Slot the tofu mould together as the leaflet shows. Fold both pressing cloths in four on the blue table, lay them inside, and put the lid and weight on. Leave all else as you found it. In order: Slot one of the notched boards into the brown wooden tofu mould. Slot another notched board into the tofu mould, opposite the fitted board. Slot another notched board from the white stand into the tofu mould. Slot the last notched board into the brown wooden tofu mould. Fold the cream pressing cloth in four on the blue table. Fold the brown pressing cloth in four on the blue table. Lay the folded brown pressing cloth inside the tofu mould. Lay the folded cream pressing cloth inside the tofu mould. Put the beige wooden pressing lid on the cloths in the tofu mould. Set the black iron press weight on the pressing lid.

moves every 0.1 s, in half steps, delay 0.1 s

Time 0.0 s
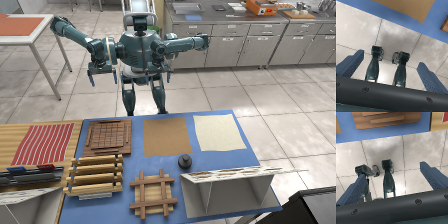C546 R419662456501600500403501476110e360605503 L492664466500600500403500476110e552621509

hold
R500494500 L500494500
R500482500e500482500 L500482500e500482500
R500464500e500464500 L500464500e500464500
R500452500e500454500 L500452500e500454500
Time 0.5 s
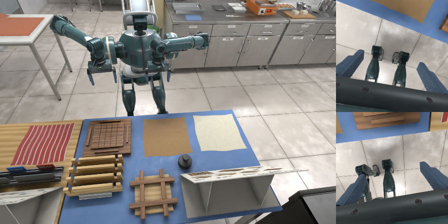C546 R419659456501600500403501475110e360603503 L492662466500600500403500476110e552619509

R500448500e502454501 L500448500e499454502
R500452500e502456501 L500452500e499456502
R500460500e500460500 L500460500e500460500
R500464500e498460499 L500464500e501460498
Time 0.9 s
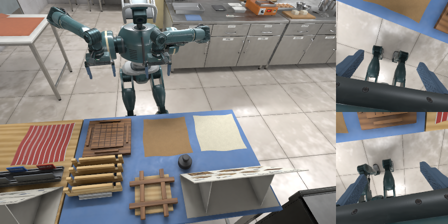C546 R419648456500600500403501475110e360594503 L492651466500600500403500476110e552610509

R500472500e497462497 L500472500e504464498
hold
hold
hold
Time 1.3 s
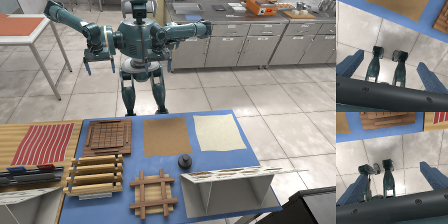C546 R419644456501600500403501476110e360586503 L492647466500600500403500476110e552603509

hold
hold
B501500500
B507499501
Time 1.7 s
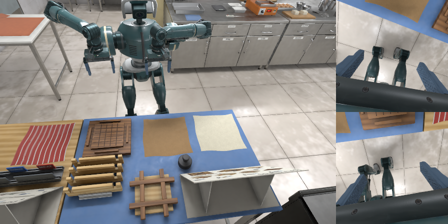C546 R419644456501600500403501476110e360587503 L492647466500600500403500476110e552603509

B517498502
B529496503
B540494505
B550493506
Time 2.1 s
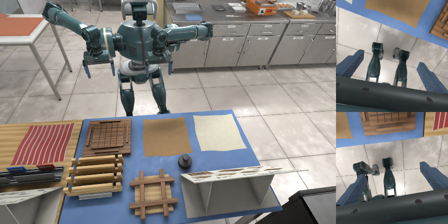C546 R420644447501600500403501475110e361587496 L493646458500600500403500475110e553603503

B557492507
B563492507
B566491508
B566491508
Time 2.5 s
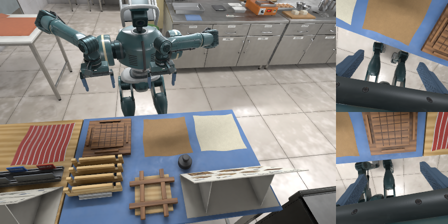C546 R426644421501600500404501473110e365587471 L498646433500600500404500473110e557603481

B564492508
B561492507
B555493506
B547494506
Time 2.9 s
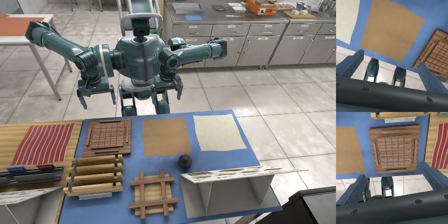C546 R432644393500600501404501471110e370587441 L504647407500600500404500471110e562603456

B538495505
B527496503
B516498502
hold
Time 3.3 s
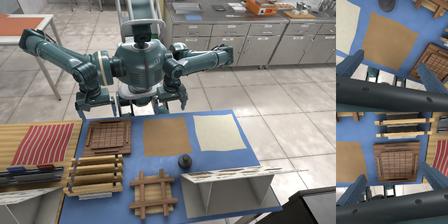C546 R436644377500600501405501469110e374587422 L508647392500600500405500470110e565603440

hold
hold
hold
hold
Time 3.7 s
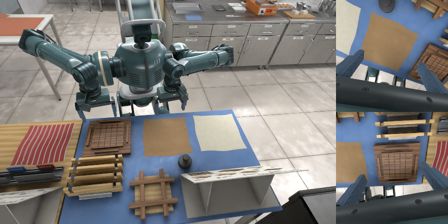C546 R436644378500600500405501469110e374587421 L508646392500600500405500470110e566603439

hold
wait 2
R494500498500504500500
R481496495500512497500
R466494491498520496500
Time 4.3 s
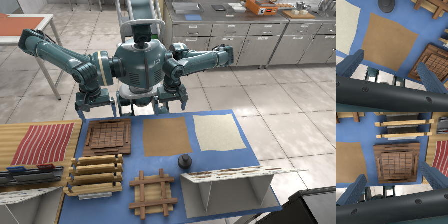C546 R436644377500600500405501470110e374587421 L508647392500600500405500469110e566603439

R453494488498530493500
R442496487499538489500
R430500488498544486500
R422508489501550486500
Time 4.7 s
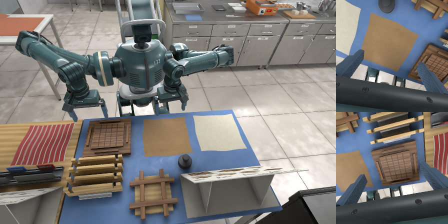C546 R426643375506600499401506491110e366591425 L508646392500600500405500469110e566603439

R421516493507556482500
R424526496509558479500e440568534
R433538497512556476500e443578529
R446550500517556475500
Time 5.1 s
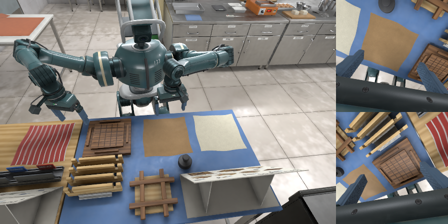C546 R410646373519598497407519531110e353604432 L508647392500600500405500469110e566603439

R465560502523552475500
R486568502526548474500
R507570501527542476500e483608489
R530570501529534480500e497608475
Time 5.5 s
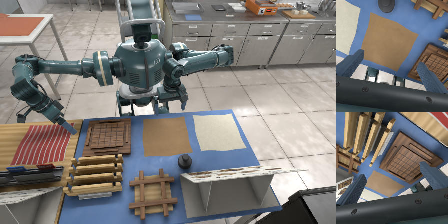C546 R402658373537593502431527567110e343625435 L508647392500600500405500469110e566603439

R550566502531526481500e510606462
R566558501531520484500e521596458
R578546501529514490500e532584451
R586538505526510493500e540572447
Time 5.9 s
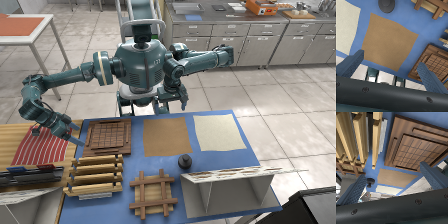C546 R411672373552585512450518585110e345648428 L508646392500600500405500469110e566603439

R586530508522506495500e544560448
R582522509520502498500e547546448
R575514509516500503500e544532451
R565508508512498502500e541522458
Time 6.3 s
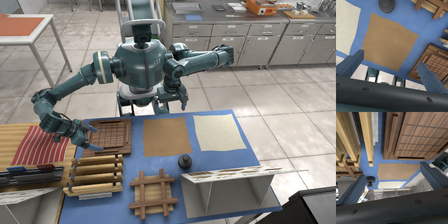C546 R429679375555579525455504589110e355661416 L508647392500600500405500469110e566603439

R552504508509498502500e533516468
R539502508506498502500e527510476
R526502506503500503500e517506485
hold
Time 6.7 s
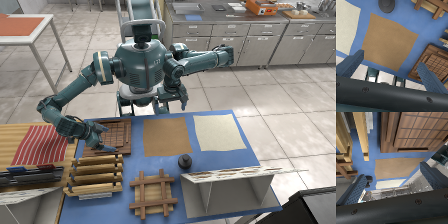C546 R441680377553579531453497588110e362665408 L508646392500600500405500469110e566603439

hold
R500500500
hold
hold
R498502483498502506460 L525500507
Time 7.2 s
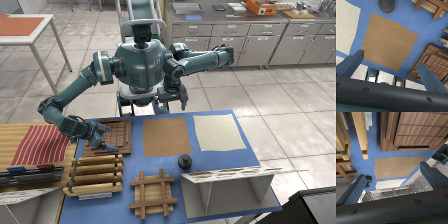C546 R443680377553579531454496589110e363665408 L508647392500600500405500469110e566603439

R497506462496506515460 L553500517
R497512436491512524460 L585500525
R495516419489516530460 L601500530
R493516410487518533460e541468456 L591500530
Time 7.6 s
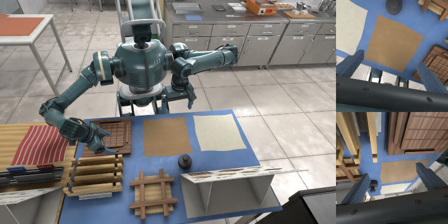C546 R442681369546585526458495591090e368664403 L518646395500600500405500469110e574605444

R493514407485520534460e543462455 L567500523
R489514404485520534460e548458456 L535500510
R491516406487518536465e553460460
R488514406486518537500
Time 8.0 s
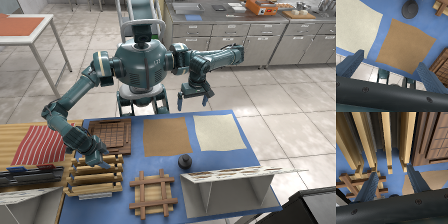C546 R441685350527595513472495596054e378657394 L533646400499600500405499470110e584608454

R490512410485518534500
R493508428487514526500
R494506449491510518500
R497504475494506511500
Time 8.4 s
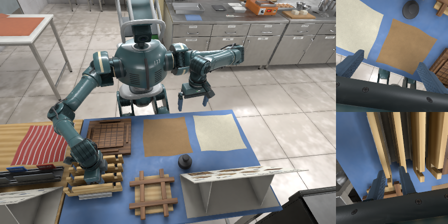C546 R439687332505600503485498599028e390651387 L533647400500600500405500470110e584608453

R499502492
hold
hold
R499514502
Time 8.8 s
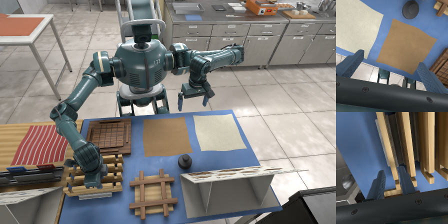C546 R439688329500600500487500599028e393650386 L533647400500600500405500469110e583608453

R500530503
R500544503
R499550502
R499550502
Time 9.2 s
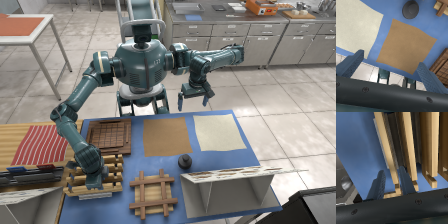C546 R439693329500600500487500599028e392653386 L533647400500600500405500469110e583608453

R499544502
R500534500
R500522500500500500472
R500510500
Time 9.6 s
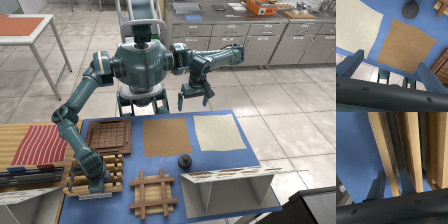C546 R439703329500600500487500599028e392657387 L533647400500600500405500469110e583608453

hold
hold
hold
hold
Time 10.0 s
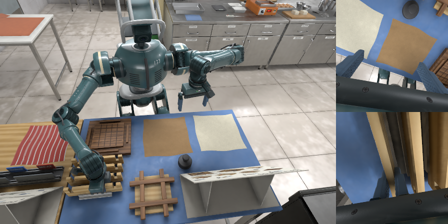C546 R439704329500600500487500599012e392657387 L533647400500600500405500469110e583608453

R500498500
R500488500
R500472500
R500448500
R502428501
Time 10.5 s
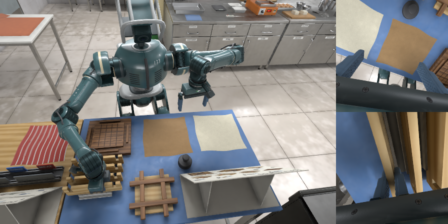C546 R439700329500600500487500599012e392656387 L533647400500600500405500469110e583608453

R502414504500502500500
R501414511500508500500e497454495
R505436529500524500500e480456502
R508462550500538500500e468464508
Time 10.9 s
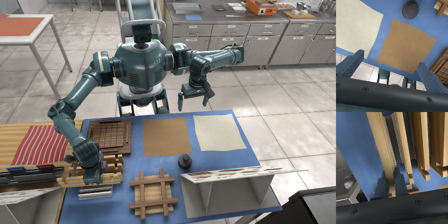C546 R439683331500600500492500600012e392648386 L533647400500600500405500469110e583608453

R512486568500550500500e462478513
R513498577500560500500e458488517
R515504581500562500500e461486517
R515504581501562498500e468492515 Le499496504
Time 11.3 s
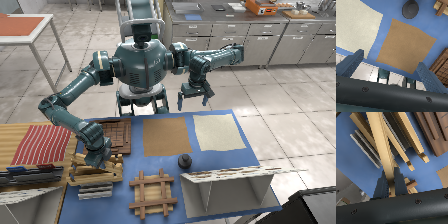C546 R441680346500600499530501595012e383643389 L533647400500600500405500469110e584608453

R516502582501564498500
R516502582501564498500
R515504581502562501500
R516504582502562501500
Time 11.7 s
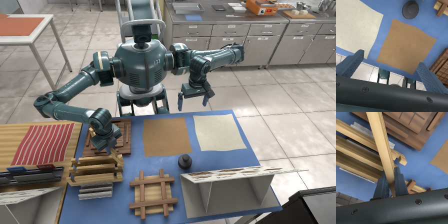C546 R445681363500600500570500571012e377642392 L533646400500600500405500469110e583608454

R515504581500562500500
R513506580501560498500
R514514572501552498500
R515526568500542500500
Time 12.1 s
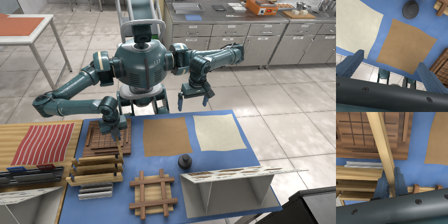C546 R447682380500600500594500535012e375643393 L533647400500600500405500469110e583608454

R512540561502530501500
R510550552502520501500
R507544539501512498500
R504530527
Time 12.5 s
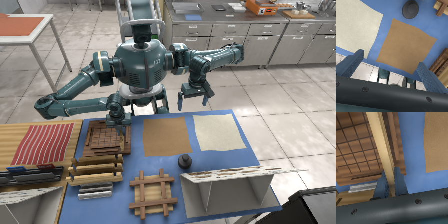C546 R450691392500600500599500515012e376647393 L533647400500600500405500469110e583608454

R502516514500502500500e500498500
Re501494498
hold
hold
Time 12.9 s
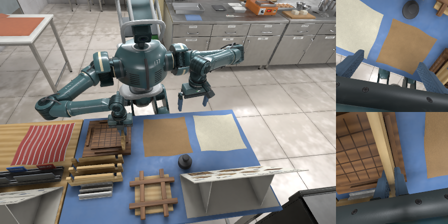C546 R450694395500600500599500514012e375648393 L533647400500600500405500469110e583608454

R500504500501500498500
R500510503
R499516504503500500500
R499518502
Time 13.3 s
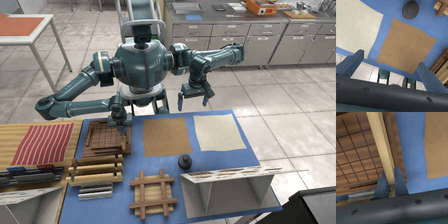C546 R450695396501600501599499514012e375648394 L533647400500600500405500469110e583608454

R500520500
R500520500
R500516500
R500510500
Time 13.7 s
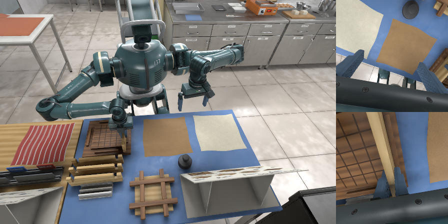C546 R450699396501600501599499514012e375650394 L533647400500600500405500469110e583608454

hold
hold
R500500500
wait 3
R500500500500500500517
hold
hold
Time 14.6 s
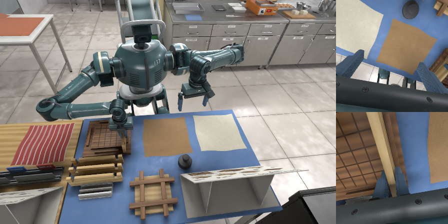C546 R450700396501600501599499514019e375651394 L533647400500600500405500469110e583608454

hold
R500494500
R499480502
R499462502
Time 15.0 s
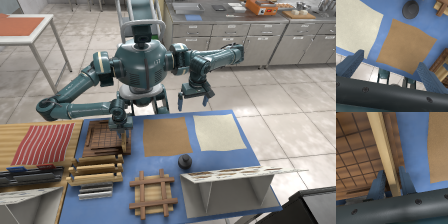C546 R450699396501600501599499514029e375650394 L533647400500600500405500469110e583608454

R500442497500498500500
R499434489501490498500
R494446475500476500500
R488466460500462500500
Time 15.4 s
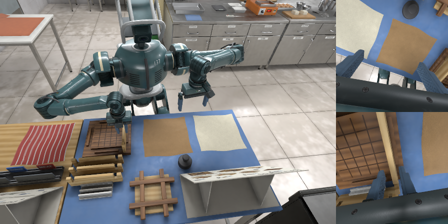C546 R450687394501600502598499519029e375646393 L533647400500600500405500469110e583608454

R487484443500450500500
R483496435500442500500
R483500432500438500500
R483500432498436499500
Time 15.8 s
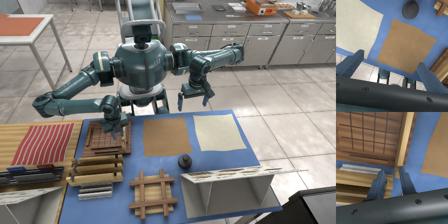C546 R447684382501600502584498554029e374644394 L533647400500600500405500469110e583608454

R484498433498436499500
R484498433497436500500
R484500433497436500500
R483500432500438500500
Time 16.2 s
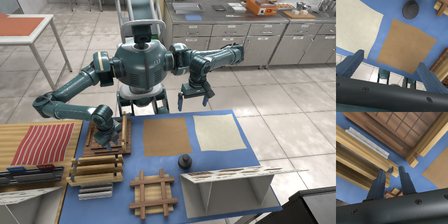C546 R443684368501600501551499586029e374645394 L533647400500600500405500469110e583608454

R484502431500438500500
R484508428498440499500e516490490
R482516424497446500500e515494491
R480520425497456500500
